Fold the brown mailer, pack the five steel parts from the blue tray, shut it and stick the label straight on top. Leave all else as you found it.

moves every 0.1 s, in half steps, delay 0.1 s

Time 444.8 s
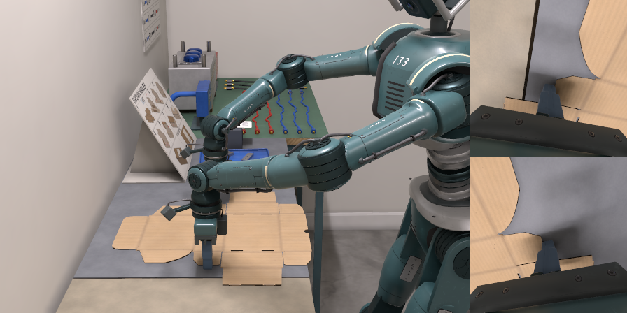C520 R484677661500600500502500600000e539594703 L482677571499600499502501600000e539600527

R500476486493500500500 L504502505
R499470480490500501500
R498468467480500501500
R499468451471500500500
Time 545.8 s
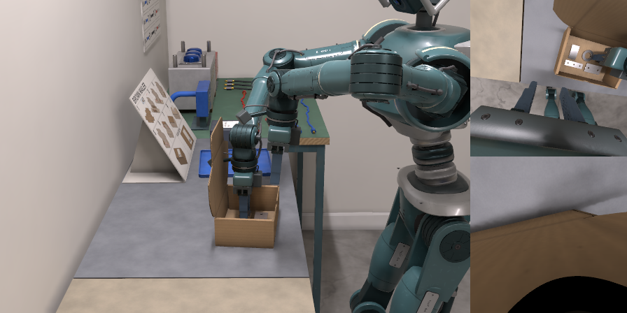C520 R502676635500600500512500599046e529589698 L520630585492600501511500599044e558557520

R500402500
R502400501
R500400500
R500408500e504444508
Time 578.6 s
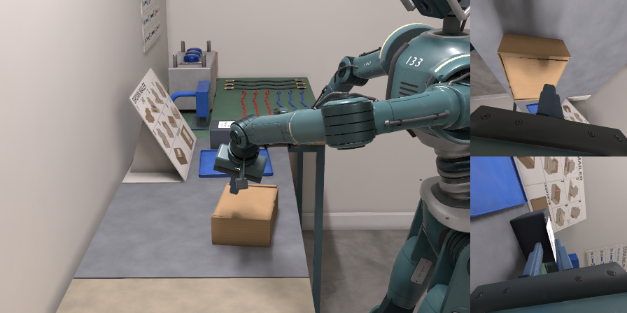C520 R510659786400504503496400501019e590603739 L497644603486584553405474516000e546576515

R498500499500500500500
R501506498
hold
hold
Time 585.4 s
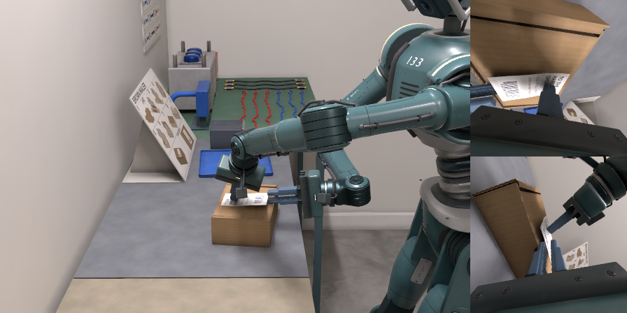C520 R520655620402513516487401503010e560632683 L497657623486583554405473516000e539584532

R544468535499492487512 L500510500
R528476569498488489500 L500498500
R515482592499484490519 L500488500
R513482598500482493500e523434631 L500476500
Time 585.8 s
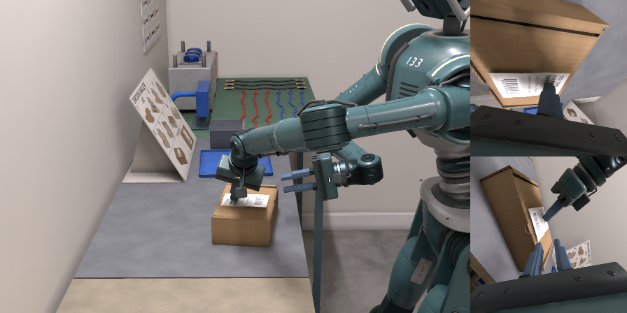C520 R527650630403522509478402503026e561629693 L497657623486583553405474516000e539584532

R509482598499484494511 L516476498
R496484599501490496500 L543490493e504472483
R487486602501496498510 L547506491
R481486600 L525514495
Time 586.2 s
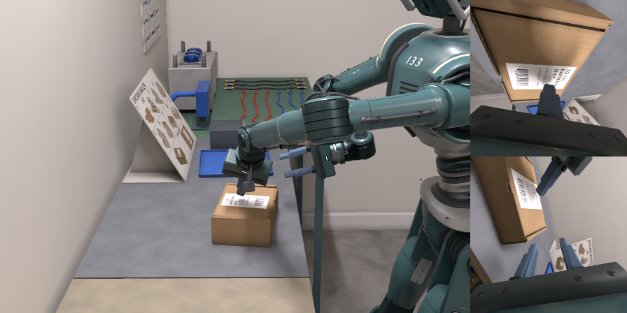C520 R527646651403526499474403500046e568614720 L503653622486584553405474516000e539580530

R478486601500500500510 L506522499
R477486603 L500524500
R482490580 L500508500
R493496539 L500480500
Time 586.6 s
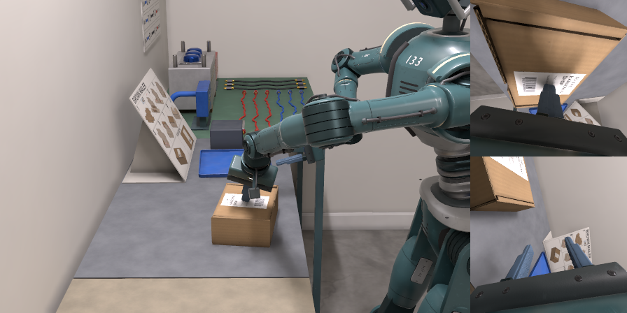C520 R523643674403526499474403500060e588595740 L504657621486583553405474516000e540580530

R497498508 L517474497
L547484491
R500500500 L554502491
L529514496
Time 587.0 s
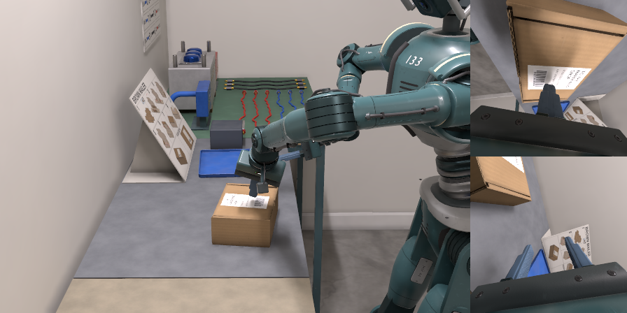C520 R522643675403526499474403500060e590594741 L511654620486583553405474516000e541577527

L506522499
L499526502e497508508
L500520500
hold
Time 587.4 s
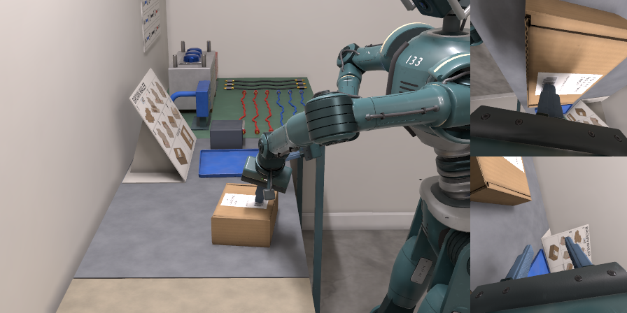C520 R522643675403526499474403500060e589595741 L512658620486583553405474516000e541578527

L500500500
L500482500
L499454490497500501510
L499426473494498501509
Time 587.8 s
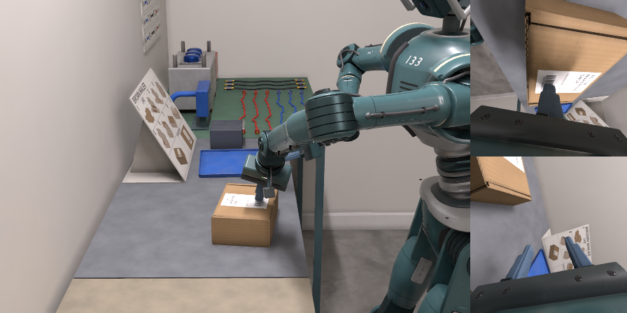C520 R522643675403526499474403500060e589595741 L512653619486584553405474516003e541575526

L498426453492498502521
L497446436487498501500
L497464426484496502531e529460457
L496470423486496503500e532466456
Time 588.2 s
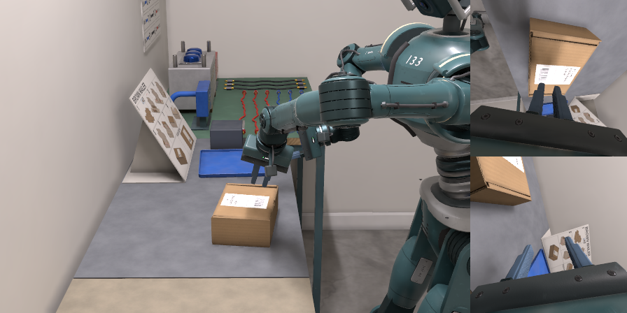C520 R522643675403526499474403500060e589595741 L512642609484587546405474516021e545568519

L496470423486496503529e533472457
L496470423484496502500
L496470423484496502526
L495468425484496502500
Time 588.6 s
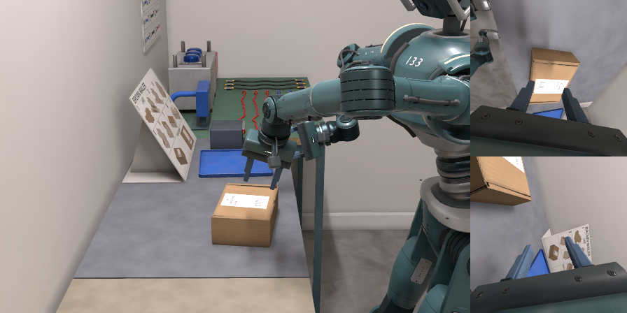C520 R522643675403526499474403500060e590595741 L512635592481591536405474516057e553562509

L499476441487496501500
L500488471
L499498494
hold
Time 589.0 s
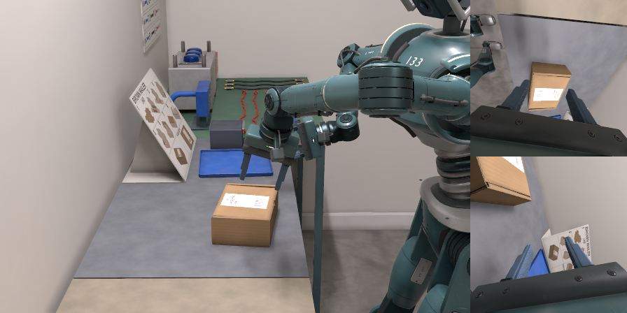C520 R522643675403526499474403500060e590595741 L511631582480593530405474515070e559559503

hold
hold
hold
hold
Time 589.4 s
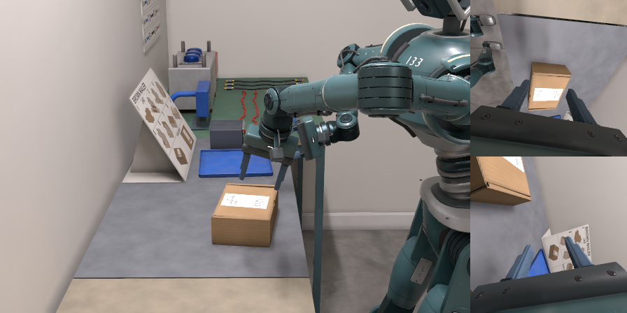C520 R522643675403526499474403500060e590595741 L511631582480593530405474515070e558559504

hold
hold
hold
hold
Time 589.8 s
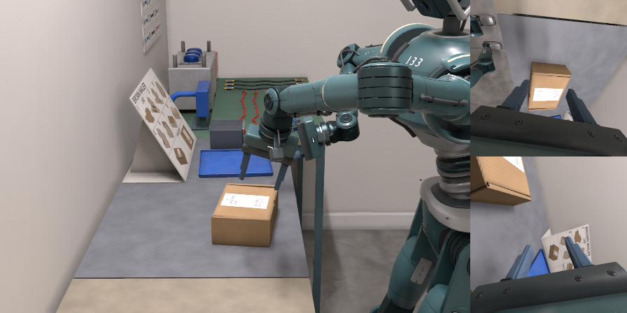C520 R522643675403526499474403500060e590595741 L511631582480593530405474515070e558559504

done
